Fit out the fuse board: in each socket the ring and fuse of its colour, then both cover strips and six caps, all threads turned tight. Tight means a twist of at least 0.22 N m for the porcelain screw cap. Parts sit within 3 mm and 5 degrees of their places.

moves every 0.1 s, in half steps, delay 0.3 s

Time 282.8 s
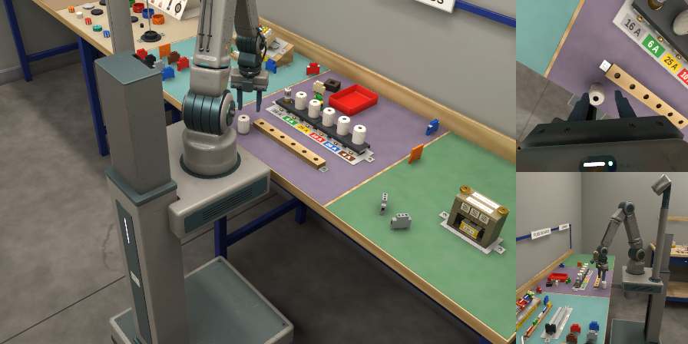C538 R495718610500600500599500485047e479584568

hold
hold
hold
hold
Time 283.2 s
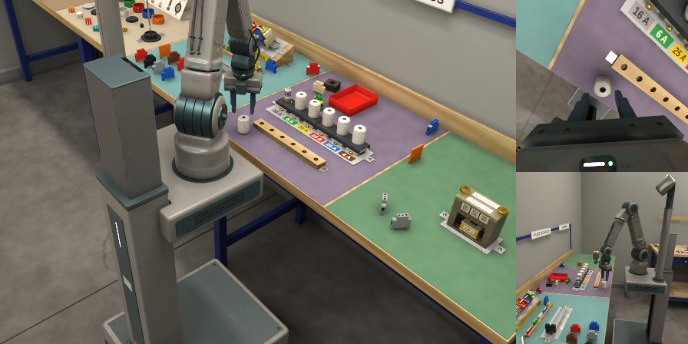C538 R494718609500600500599500485047e479584568

R501522502500500500507
R503542503
R503546503
R500538500
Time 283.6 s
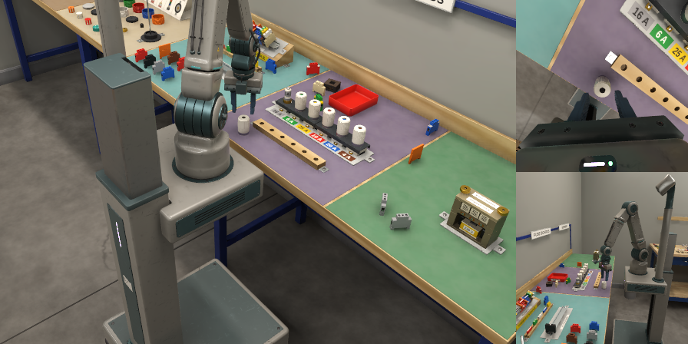C538 R494720609500600500599500485054e479584569

R498528499
R500520500
R500510500
hold
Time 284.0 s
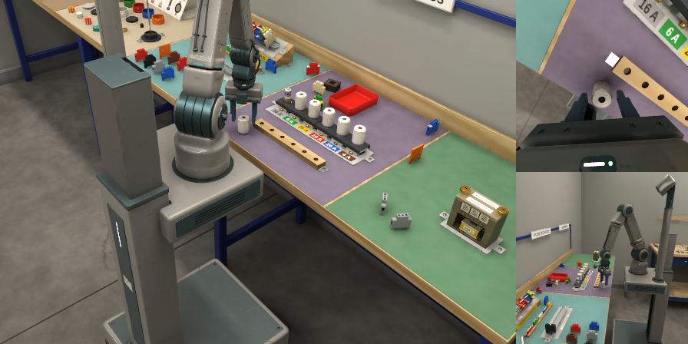C538 R494729610500600500599500485054e482589578

hold
R500500500500500500460
R500500500500500500460
R500500500500500500461
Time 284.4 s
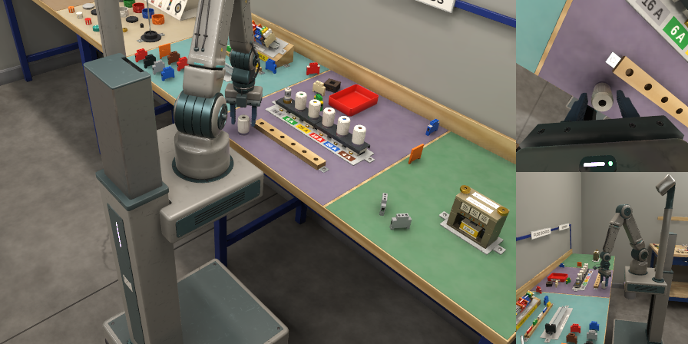C538 R494730610500600500599500485053e483589579

hold
R502484501
R502458501
R502430501500488500500
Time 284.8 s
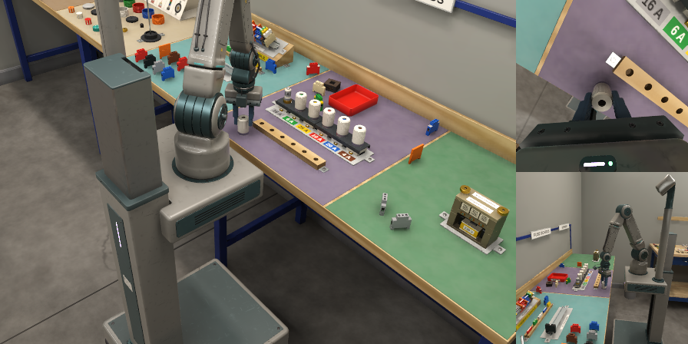C538 R494729610500600500599500485036e482589579

R502414501500464500500
R510412509500438500500
R523418521500412500500
R536434535500398500500
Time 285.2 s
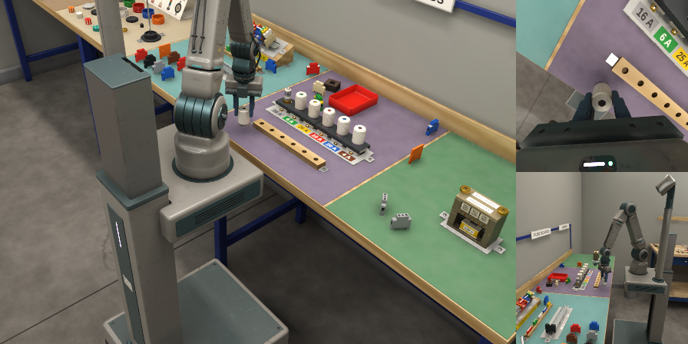C538 R494717610500600500600500497036e479583566

R548454549500394500500
R556474558500392500500
R561490563501392498500
R563498564501392498500
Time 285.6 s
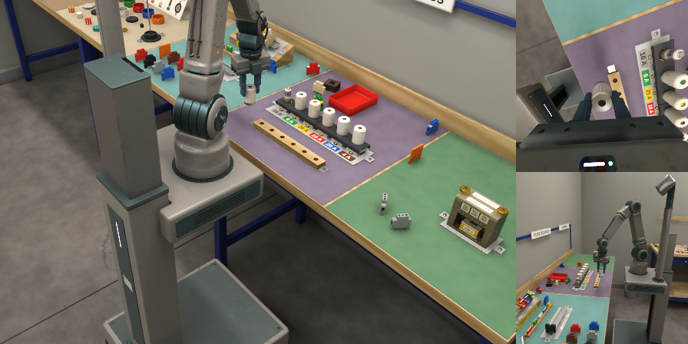C538 R502702617500600500578500563036e481581559

R563500564501392498500e548526545
R561502563501392498500
R558502560502392499500
R554502553502394499500
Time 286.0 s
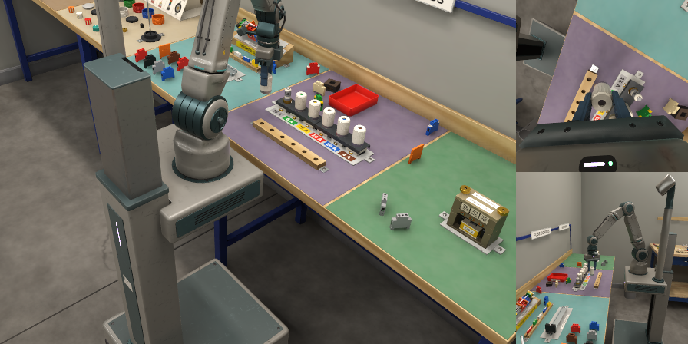C538 R515701630500600499509501600036e491586568

R546502544502394499500
R534502535501404498500
R521504521500426500500
R513504512500442500500e534516497
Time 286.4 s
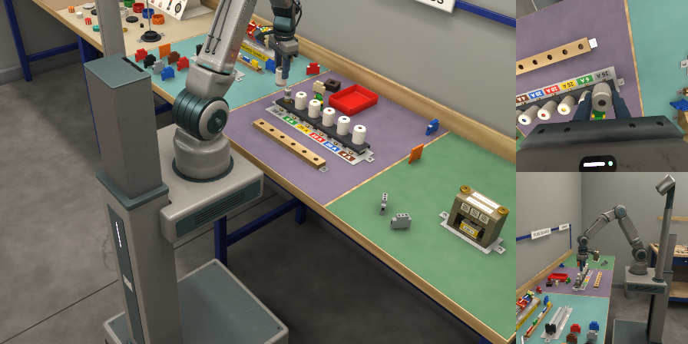C538 R526701642500600500435500576036e503593574

R510504509500446500500e549520489
R508506509502458501500e556524485
R507516506502478501500e541520493
R503516503e520514502
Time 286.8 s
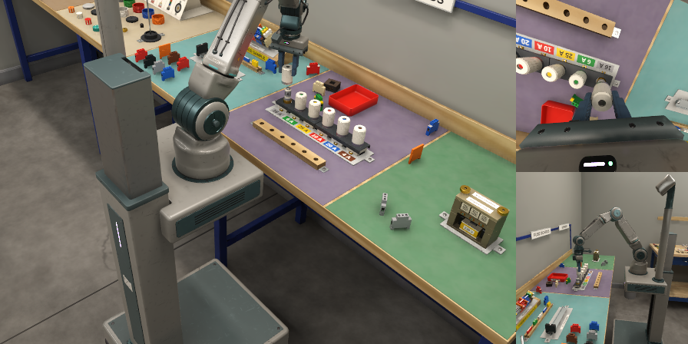C538 R530702646500600500407500536036e511597574

R499508502500498500500
hold
hold
hold
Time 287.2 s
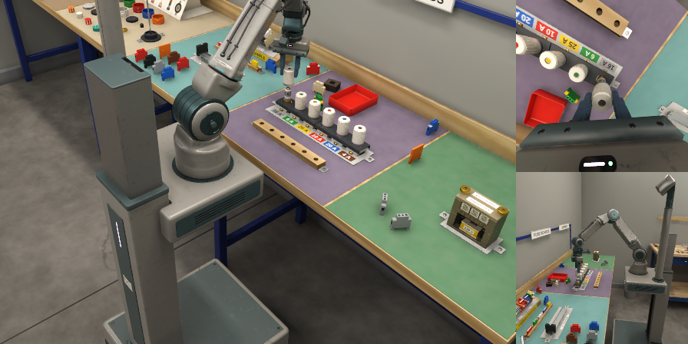C538 R531705647500600500403500526036e517600573

R500508500
R501518502e513512504
R501536502e532524505
R502550501e542534506
R501550498e540536505
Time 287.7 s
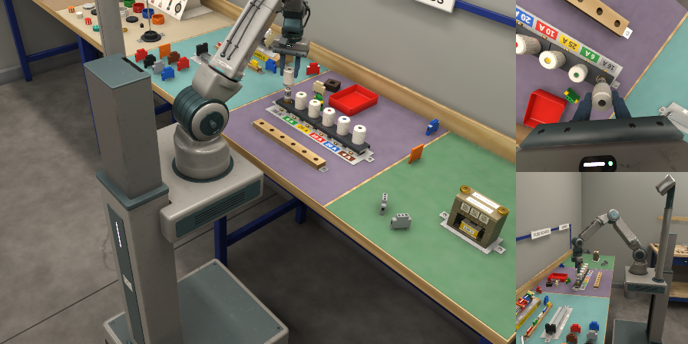C538 R531707647500600500403500526036e518601574

R500540500e532530503
R500526500e520520504
R500518500e509512505
R498512499e505506505
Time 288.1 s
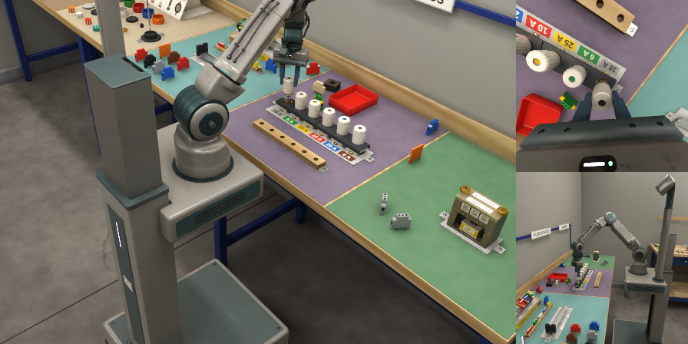C538 R531717647500600500403500526036e527608575

R498510499e503504505
Re501502502
hold
hold
